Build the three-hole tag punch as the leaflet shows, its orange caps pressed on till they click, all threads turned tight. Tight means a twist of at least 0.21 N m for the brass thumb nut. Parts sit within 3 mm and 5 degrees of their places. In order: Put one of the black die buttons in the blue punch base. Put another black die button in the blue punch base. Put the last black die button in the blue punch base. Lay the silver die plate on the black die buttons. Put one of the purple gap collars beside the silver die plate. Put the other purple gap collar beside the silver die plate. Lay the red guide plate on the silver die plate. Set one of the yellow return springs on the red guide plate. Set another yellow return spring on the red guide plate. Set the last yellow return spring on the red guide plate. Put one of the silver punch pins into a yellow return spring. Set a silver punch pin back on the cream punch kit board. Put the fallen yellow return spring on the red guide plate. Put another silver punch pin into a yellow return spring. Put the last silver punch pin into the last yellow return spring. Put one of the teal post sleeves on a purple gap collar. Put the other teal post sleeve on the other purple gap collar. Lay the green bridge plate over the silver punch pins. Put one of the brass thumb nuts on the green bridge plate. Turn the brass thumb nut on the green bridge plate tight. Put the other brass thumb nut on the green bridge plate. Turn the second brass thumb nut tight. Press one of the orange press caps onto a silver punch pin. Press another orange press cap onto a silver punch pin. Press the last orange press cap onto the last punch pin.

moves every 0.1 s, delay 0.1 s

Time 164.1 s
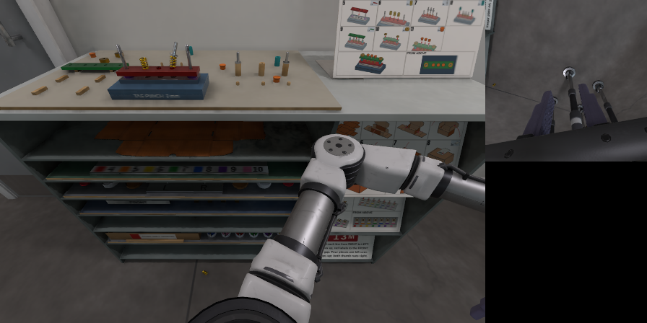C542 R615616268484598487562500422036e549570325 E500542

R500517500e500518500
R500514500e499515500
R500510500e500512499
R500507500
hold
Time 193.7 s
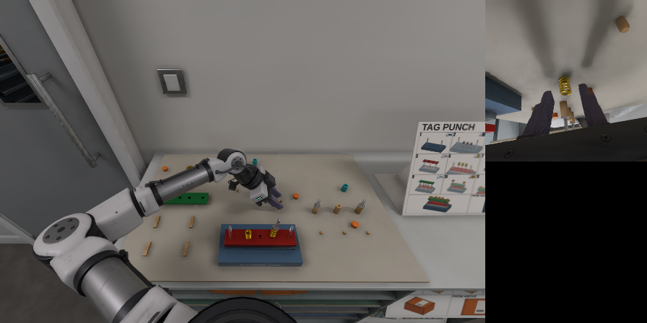C542 R534635353563577500500500600036e427589296 E500542

R500490500500500514500
R500494500500501517500e515459521
R499497500500501518500e520456522
R499498501500500519500
R499497501500500519500
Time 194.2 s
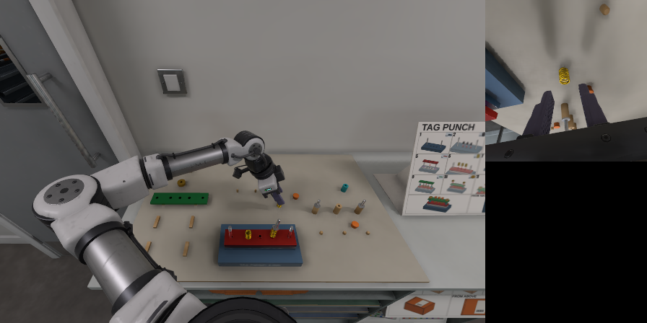C542 R534631353540592500501500600036e435569307 E500542

R499497500500500518500
R498498500500500518500
R499499500500500517500
R499501501500500515500e525479514
R499504501500500511500
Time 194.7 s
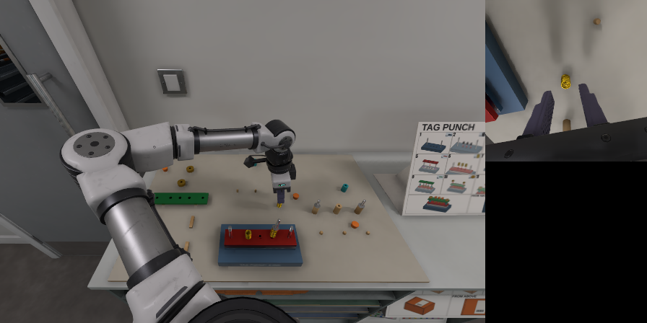C542 R534630353509600500501500600036e449555316 E500542

R500507500500500507500
R500508499
R500506500
R500503500
hold
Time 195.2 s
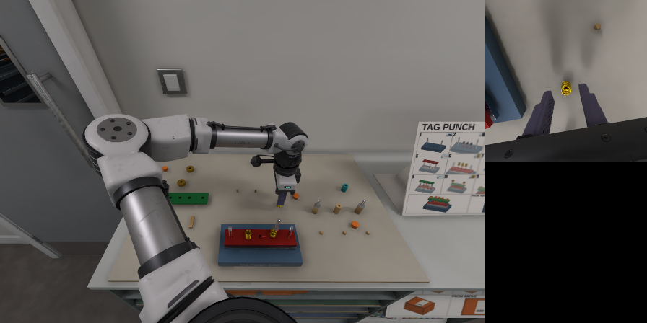C542 R534633353500600500501500600036e452555318 E500542

hold
R501504499
R502508499
R503513499
R502516500e503505504
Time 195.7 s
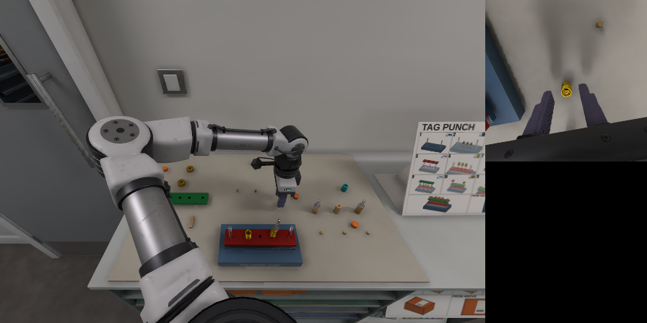C542 R534636353500600500501500600036e453557319 E500542

R500515500
R500511500
hold
R500502500
hold
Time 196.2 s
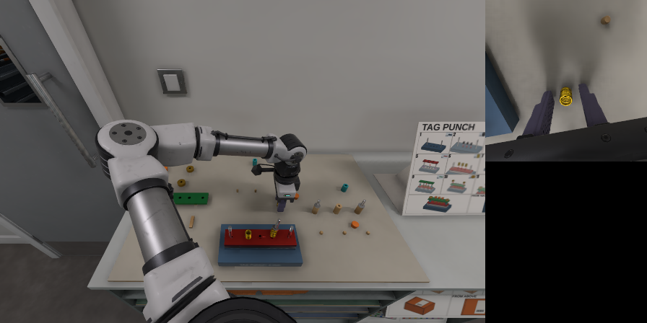C542 R534641353500600500501500600036e453558320 E500542

R500500499500500500464
R500500500
hold
hold
hold
hold
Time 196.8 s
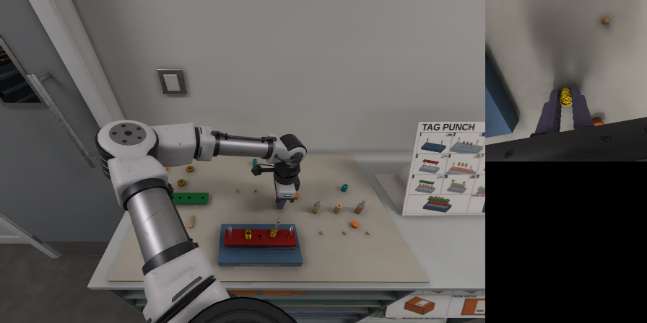C542 R534641353500600500501500600015e453558320 E500542

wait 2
R500495499
R499488497
R495480492
R492473486e486493487
R487468478e479496482
R483467470
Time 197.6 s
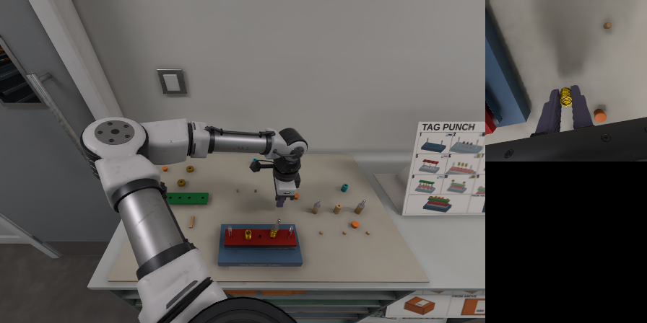C542 R532631348500600500501500600015e448555315 E500542

R480468465e473497474
R480471463e472505474
R479480463e473504472
R479490463e475500470
R481503466e479502473
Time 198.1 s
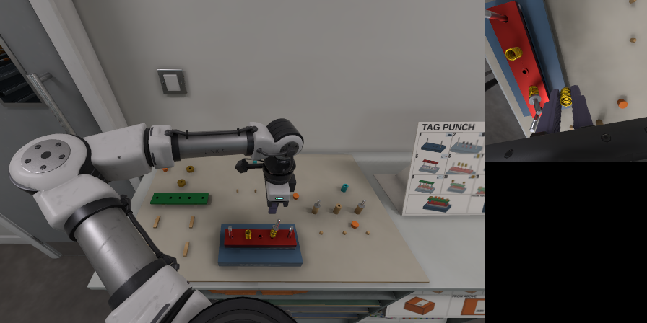C542 R521617329500600501501499600015e434555300 E500542

R485513471e483506479
R490517480e488508487
R494516487e491507492
R497512494500501500500e495504496
R499507498
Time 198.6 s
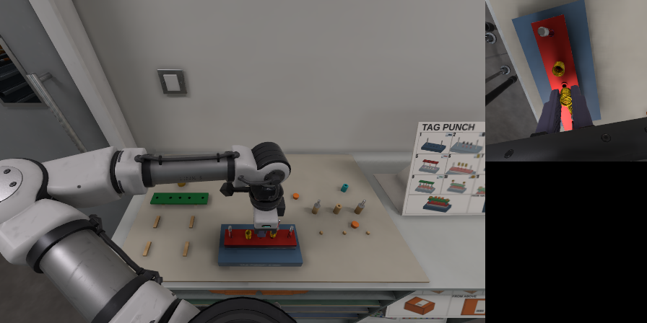C542 R515624318500600500501500600015e428558293 E500542

R500504500500500500500
hold
hold
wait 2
R500501501
R501503501
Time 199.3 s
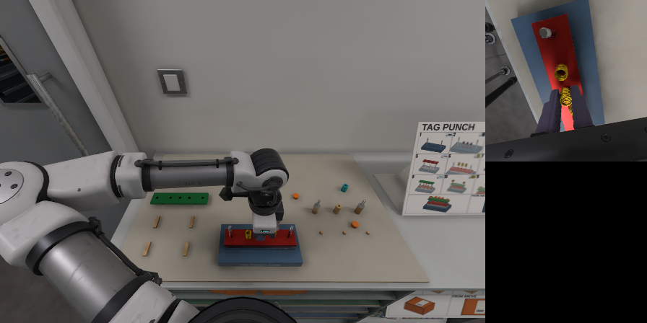C542 R515626318500600500501500600015e428558293 E500542

R501504500
R500505500
R500505500
R500504500
hold
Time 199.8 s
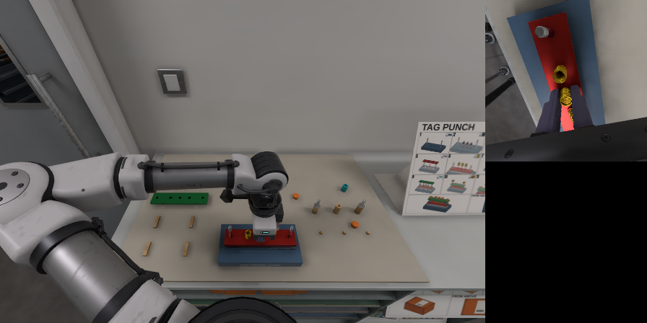C542 R515628318500600500501500600015e428559294 E500542

R500500500
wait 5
R500500500500500500511
hold
hold
hold
hold
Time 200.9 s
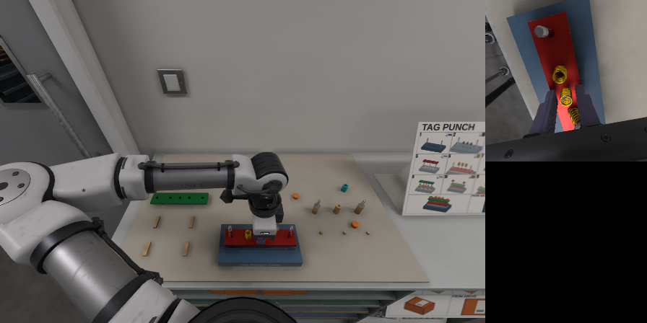C542 R515628318500600500501500600026e428559294 E500542

hold
R500495500
R500488500500501500500
R501482501500503500500
R504480502500506500500
R507481503500511500500
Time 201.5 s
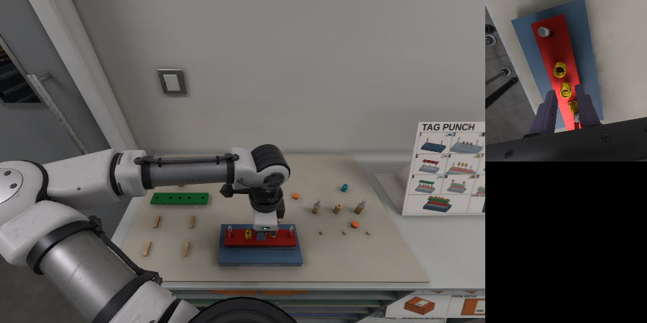C542 R516621318500600500506500600026e429557294 E500542

R509484504500515500500
R510488504500517500500e507499511
R511491505500518500500e507499512
R511494505500518500500e508501513
R511496504500518500500e507504513
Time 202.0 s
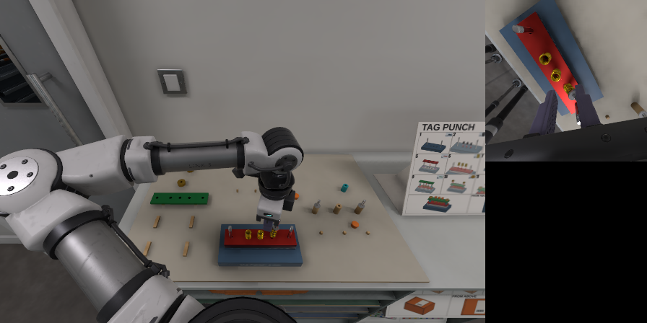C542 R521615321500600500536500593026e433557300 E500542

R511497504500518499500e509506513
R511499504500518499500e509506513
R509501503500515500500
R507502503500512500500
R504502502500508500500
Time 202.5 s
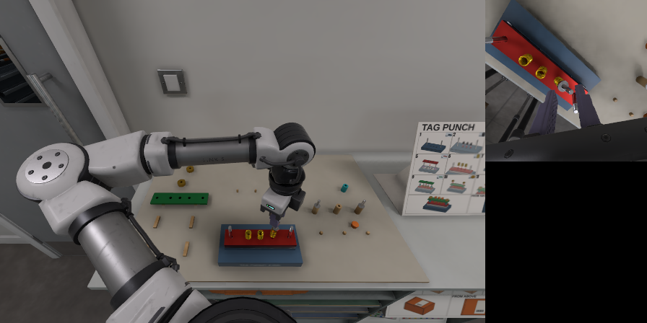C542 R526615322500600500561500579026e437560306 E500542

R503503501500504500500
hold
hold
hold
R499501500
R500503500
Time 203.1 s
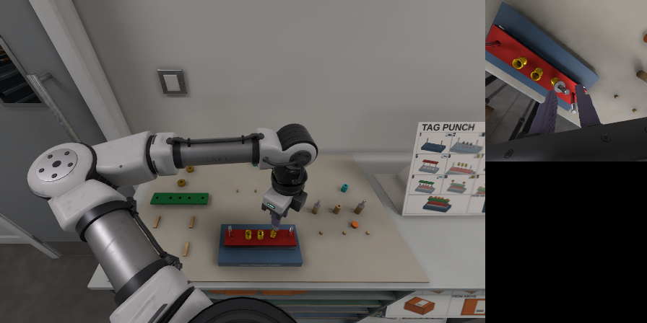C542 R527615323500600500564500577026e437561307 E500542

R500505500
R500506500
R500506500
R500506500
R500505499
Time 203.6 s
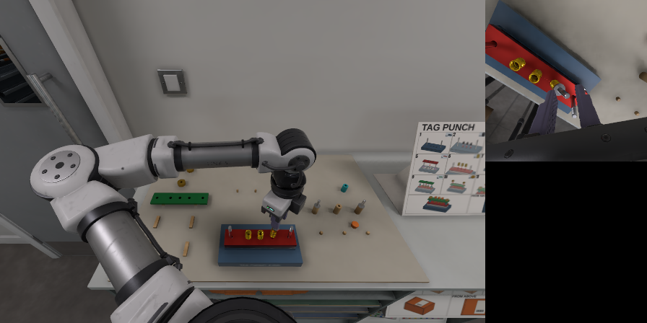C542 R527619323500600500564500577026e437562308 E500542

R499503499
R498501498
R498501498
R498500497
R498500497
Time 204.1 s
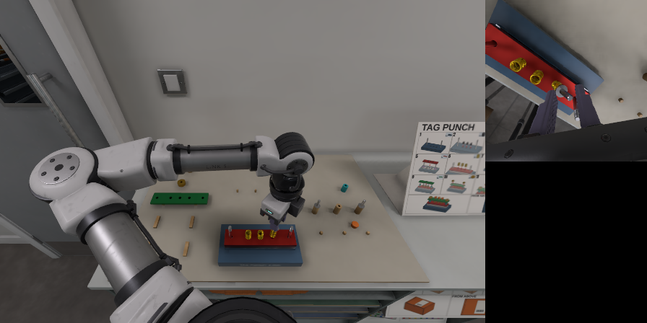C542 R526619322500600500564500577026e436563307 E500542

R498500497
R498500498
R498500498
R498500498
R498500497
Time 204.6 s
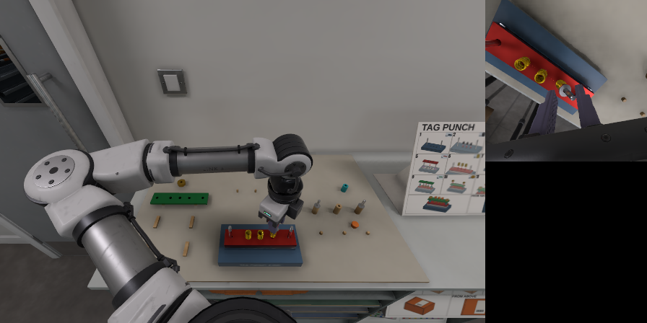C542 R525619320500600500564500577026e435563306 E500542

R498500497
R498500497
hold
R498500498e499497497
R498500497
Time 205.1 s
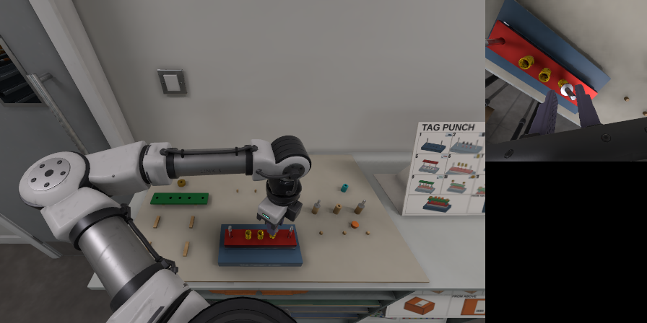C542 R524619319500600500564500577026e434563304 E500542

R498500497
R499500498
R498500498
hold
hold
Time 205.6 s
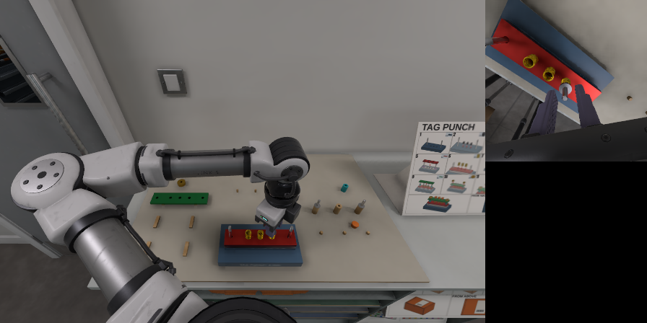C542 R523619318500600500564500577026e433563303 E500542

hold
hold
R500499500
R500494500
R501489501500500500503
R505484504500498500500
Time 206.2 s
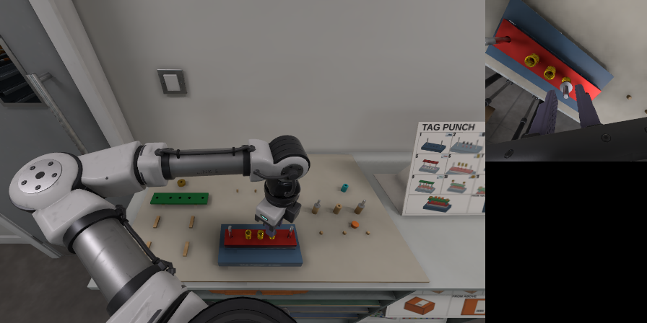C542 R523617318500600500564500577026e434562303 E500542

R510482507500495500500
R518487513500491500500e518484514
R525494519500487500500e525484520
R531501523500484500500e530487525
R534506525500483500500e534490527
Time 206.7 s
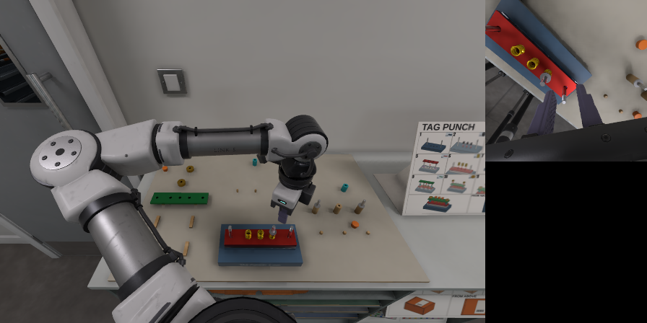C542 R534612326500600500549500587029e444555312 E500542

R535509527500483500500e536493526
R535509527500482501500
R535509526500482500500
R535509526501482500500
R532510524501484500500e533500517
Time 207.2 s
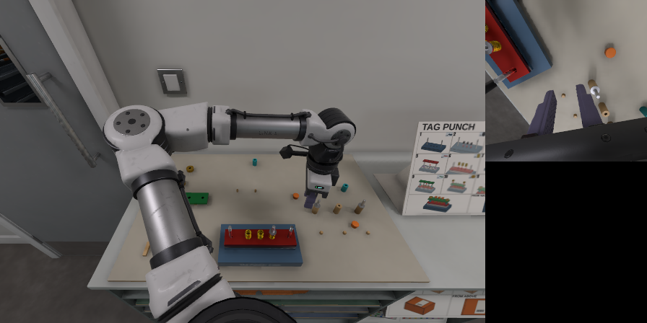C542 R553616340500600499518501598029e464553324 E500542

R528511520501486500500e529500514
R520512514501490500500e521503510
R512512509500494500500e513505507
R506510505500497499500
R502507502
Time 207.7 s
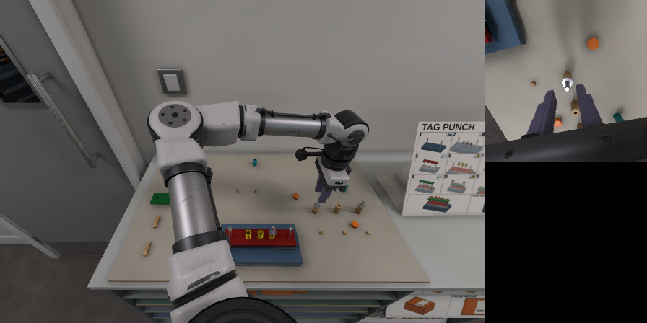C542 R562622346500600500501500600029e474555329 E500542

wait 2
R500500500
hold
R500501499
R501504499
R502509499
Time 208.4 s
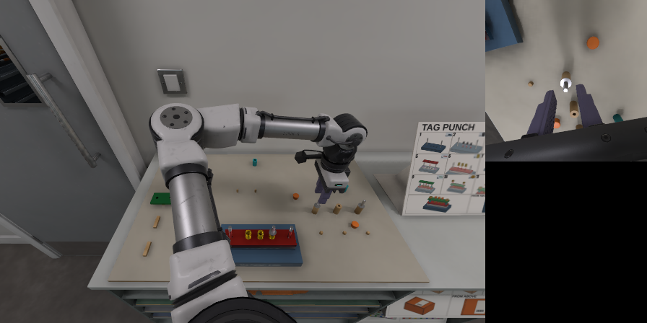C542 R563623346501600500501500600029e474556330 E500542

R502515499
R501519499
R500517499
R500512499
R500506500e502499500
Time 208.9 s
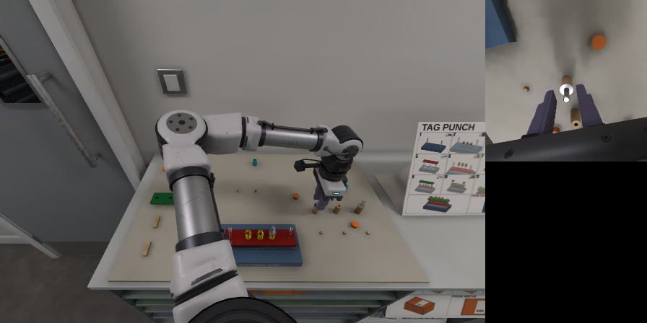C542 R563631346500600500501500600029e474560331 E500542

Re502498500
hold
R500500500500500500471
hold
hold
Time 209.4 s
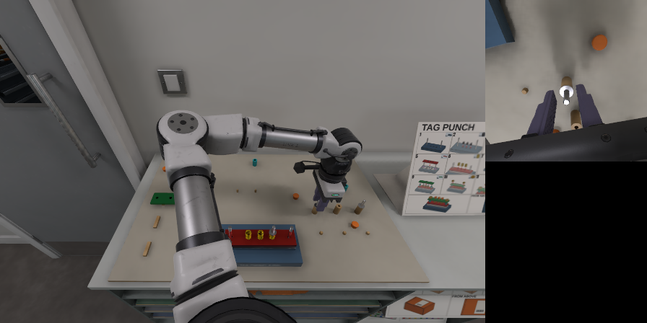C542 R563632346500600500501500600022e475560331 E500542

hold
hold
hold
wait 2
R500495500
R499488500
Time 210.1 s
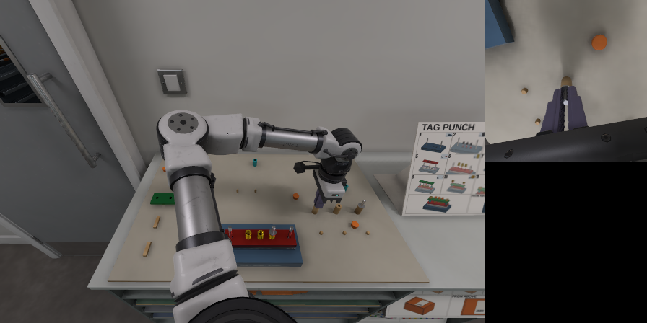C542 R563631346500600500501500600007e475559331 E500542

R498478499
R495470497e495484493
R487468492e488481489
R478469487e479494489
R470475483e468505487
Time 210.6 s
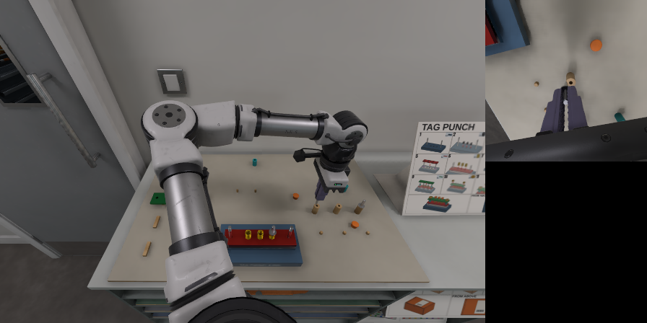C542 R558617343500600500501500600007e469553327 E500542

R463481479
R459484476
R458485475
R458486475e462496469
R458486475e461497465
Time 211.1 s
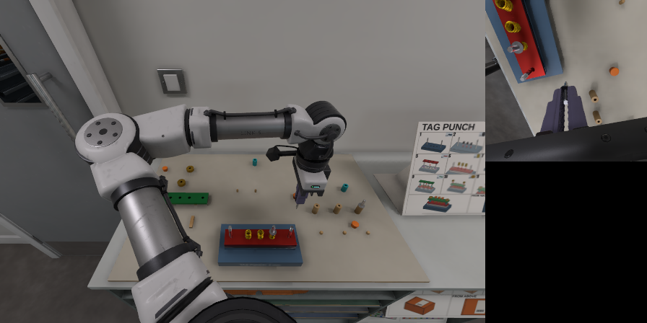C542 R537608331500600500501500600007e448553314 E500542

R459488476e462501464
R461492476e465506464
R466501479e470509467
R473509484
R482515490
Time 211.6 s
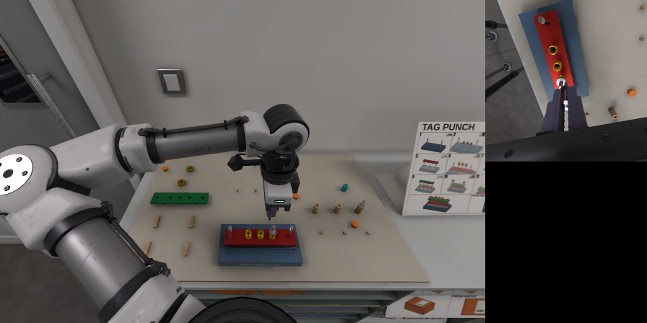C542 R518606320500600500501500600007e430556296 E500542

R490517494
R496513497
R499508499
hold
hold
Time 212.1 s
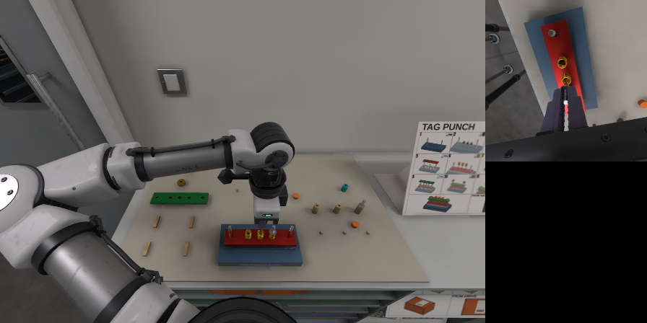C542 R515612318500600500501500600007e428560294 E500542

hold
R501500500
R501501500
R501503500
R500505500
R500505500
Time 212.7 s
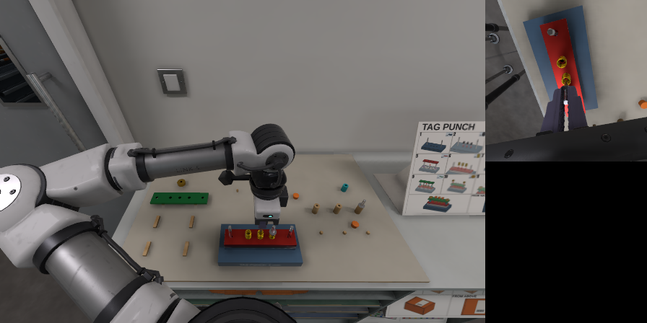C542 R515613318500600500501500600007e428561295 E500542

R500505500
R500505500
R500505500
R500505500
R500506500
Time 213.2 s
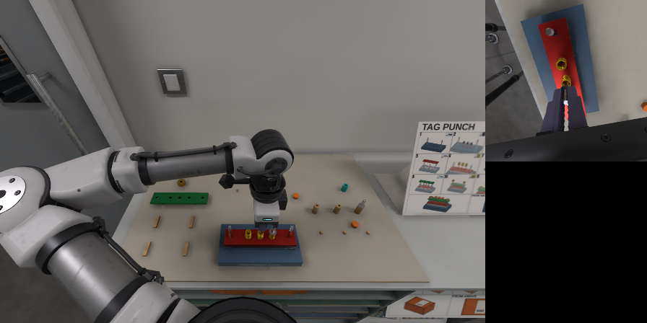C542 R515616318500600500501500600007e428562295 E500542

R500506500e498500499
R500505499
R500505499
R501505500
R500505500
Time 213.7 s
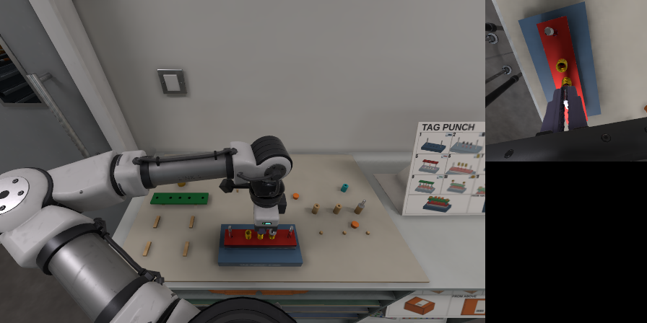C542 R515619318500600500501500600007e428563295 E500542

R500505500
R500505500
R501506500
R501505500500500499500
hold
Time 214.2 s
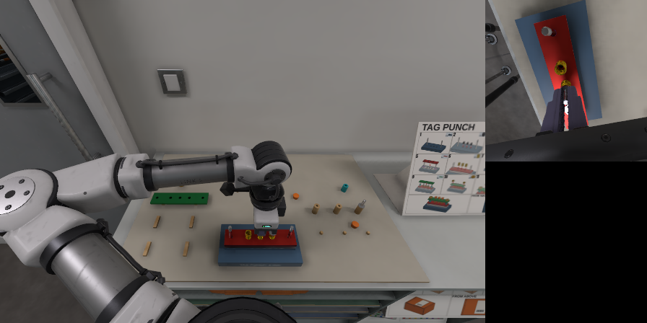C542 R515622318499600500501500600007e428564295 E500542

hold
R500500500500500500500
hold
hold
hold
R500500500500500500511
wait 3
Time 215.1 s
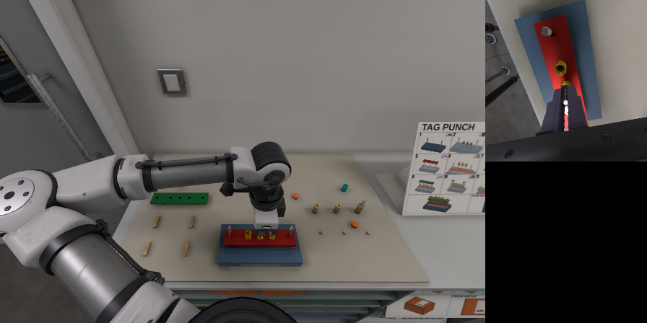C542 R515622318499600500501500600009e428564295 E500542

hold
hold
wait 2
R501495500
R501489500500500500510
R503481501
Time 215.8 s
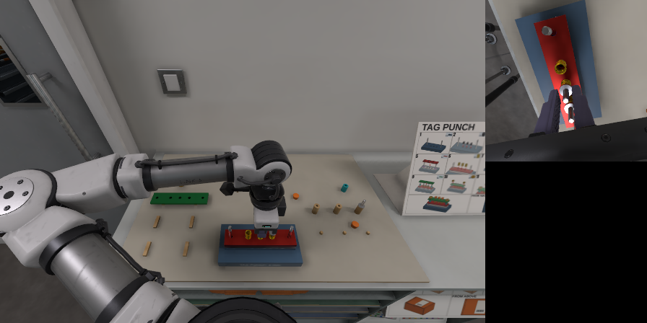C542 R515620318500600500501500600018e428563295 E500542

R508475503
R518477507
R528484510e524483526
R538494513e533484534
R545502516e538488538
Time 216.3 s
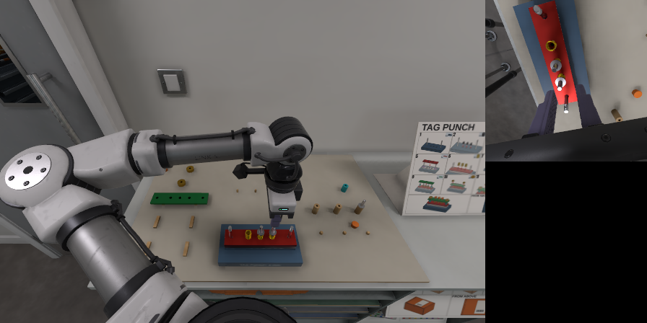C542 R527610322499600500501500600028e438556306 E500542

R548506517e543494539
R548506517e545496536
R549506518e546497532
R549506518e547499528
R549507517e548501525
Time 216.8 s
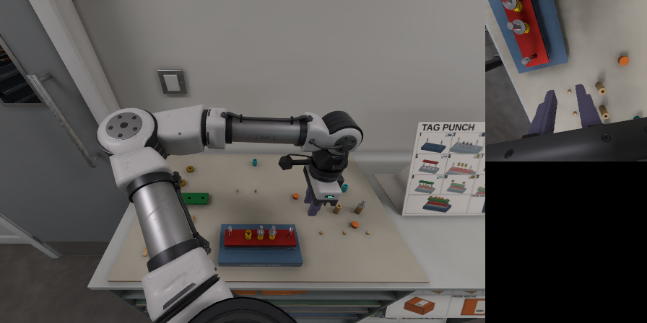C542 R553613331500600500501500600028e463553324 E500542

R549507517e548503522
R549507518e548504519
R549507518e548506516
R549506518e549507513
R548507517e548508510
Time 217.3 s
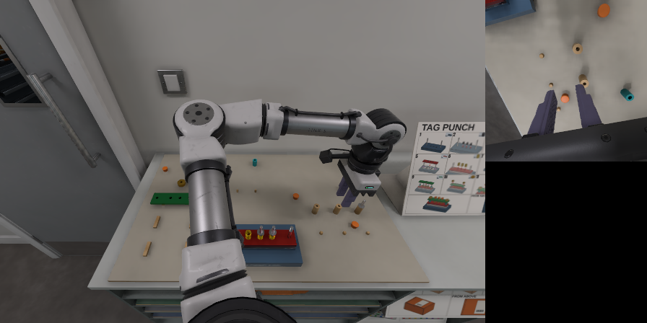C542 R579616340500600500501500600028e489556334 E500542

R544509516e545509507
R538510514e538509504
R527511511500499500500
R516511507
R507510503
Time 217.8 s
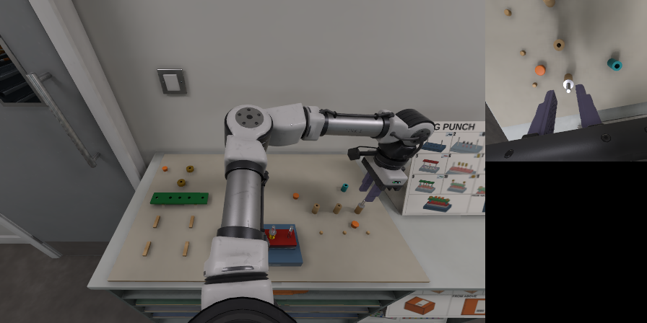C542 R597621346500600499501501600028e507560336 E500542

R502507501
hold
R500501500
hold
hold
R501504500
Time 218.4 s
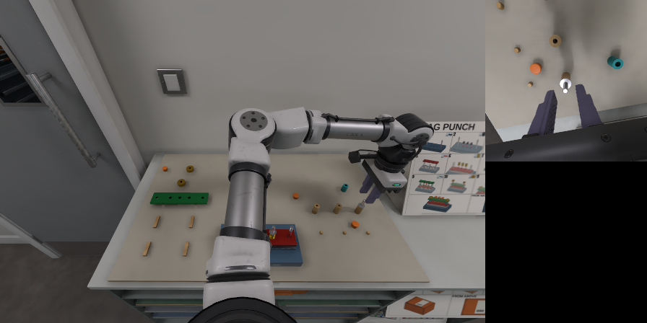C542 R598623346500600500500500600028e508561336 E500542

R502509499
R502515498
R501518498
R500516499e500505501
R500512500
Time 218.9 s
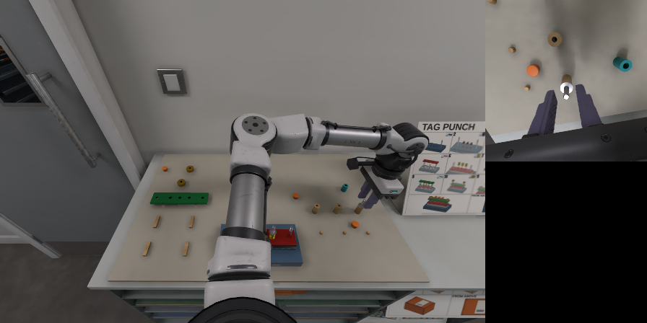C542 R598630346500600500500500600028e508565337 E500542

R500506500
hold
hold
R500500500500500500472
hold
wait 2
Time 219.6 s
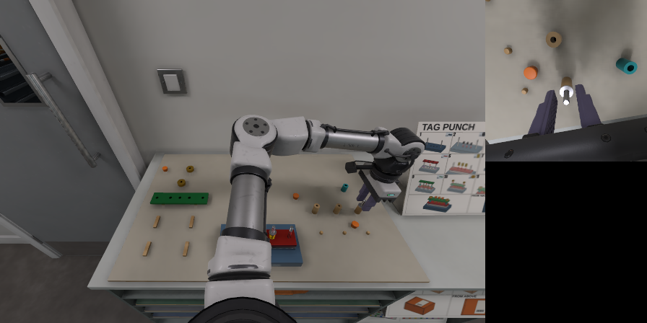C542 R598631346500600500500500600012e508565337 E500542

hold
hold
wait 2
R500494500
R499487500
R497477500
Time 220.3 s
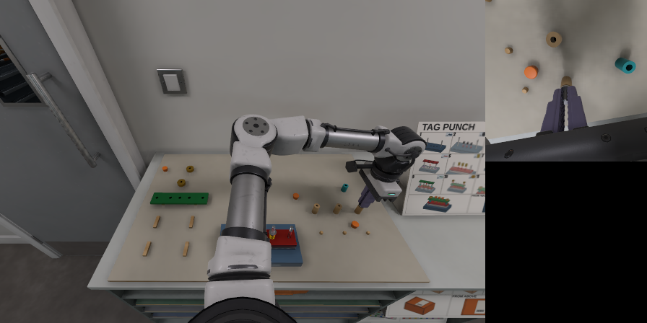C542 R598629346500600500500500600007e508564337 E500542

R494470499e494484497
R484467495e484481496
R473470491e474481495
R463478489e462485494
R455485487500500500500e455489493
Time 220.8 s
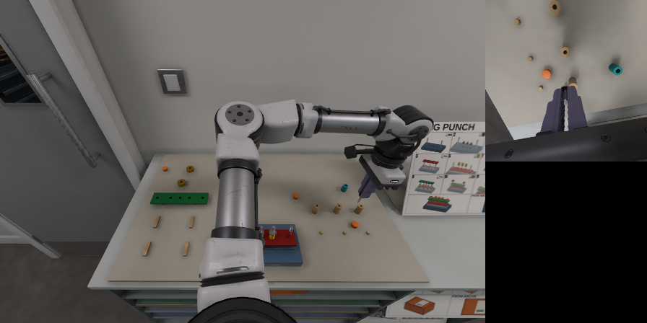C542 R588614343500600500501500600007e497556335 E500542

R451490485e450491490
R449491484e449492487
R449491484e449494484
R449491484e450496481
R449491483e449497477
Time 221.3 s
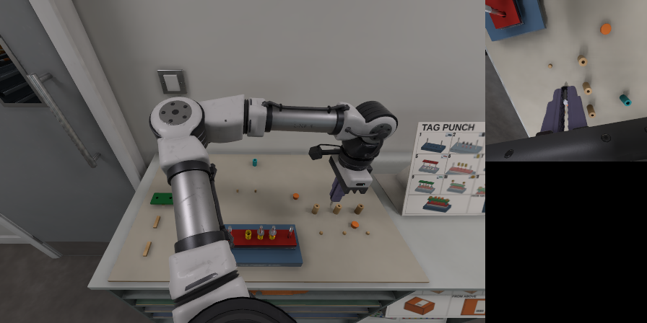C542 R561610334500600501501499600007e470552327 E500542

R448491484499501500500e450499473
R449491484e450501470
R449491484e452504467
R449491484e453506464
R449492484500500500500e455509460
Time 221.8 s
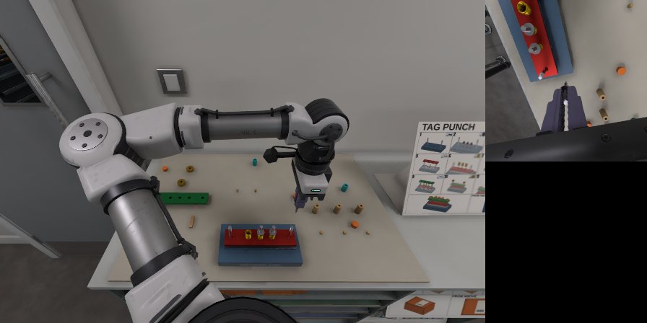C542 R534605326500600500501500600007e444553311 E500542

R450494485e457512458
R452497485e462515457
R459504487e468516461
R467512490
R478518494
